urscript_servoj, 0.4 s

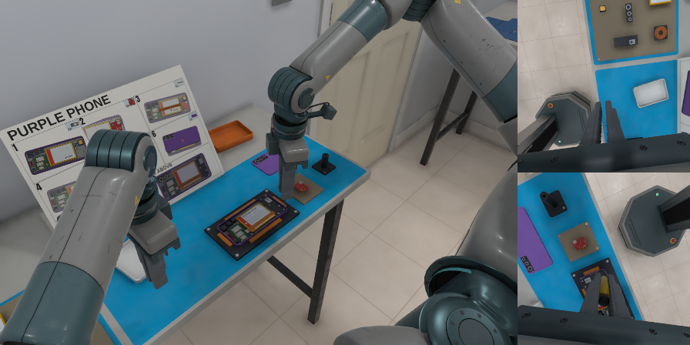R joints 123 8 -115 107 -62 65 29, 496 40 930, 1 -1 -100, -84 55 -1, 14. L joints 104 69 -83 119 -76 104 -38, 476 391 976, 0 0 -100, 100 0 0, 9. Torso joints 583. Base. Camera 83 537 1545, 53 -53 -66, -70 -71 0
servoj([2.1450, 0.1322, -1.9990, 1.8630, -1.0805, 1.1388, 0.5016]) # right
rq_move(227) # right
servoj([1.8074, 1.1978, -1.4536, 2.0771, -1.3279, 1.8206, -0.6591]) # left
rq_move(237) # left
set_torso([0.583])
set_base([0.000, 0.000, 0.0000])

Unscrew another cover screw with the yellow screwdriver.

servoj([2.0090, 0.1847, -1.8553, 1.8665, -1.1999, 1.2683, -0.5303]) # right
rq_move(255) # right
servoj([1.8060, 1.1982, -1.4544, 2.0766, -1.3292, 1.8197, -0.6602]) # left
rq_move(236) # left
set_base([0.000, 0.000, 0.0001])
